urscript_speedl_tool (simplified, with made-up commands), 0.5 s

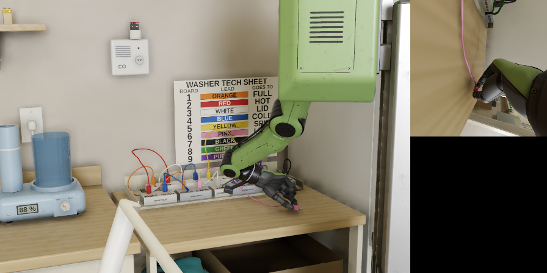R 256 518 1596, 61 61 -50, 64 -1 77, 1, tips 15 35 124, 16 59 125, 6 44 68, -10 41 60. Base. Camera 542, 0 19 98, 100 1 0

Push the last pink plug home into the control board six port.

speedl(in_tool([-0.031, 0.027, -0.197, -0.09, 0.36, 0.26]), a=5)
rq_move(255)
set_thumb([0.000, 0.000, 0.000])
set_index([0.000, 0.000, 0.000])
set_middle([0.000, 0.000, 0.000])
set_ring([0.000, 0.000, 0.000])
set_base([0.000, 0.000, 0.000])
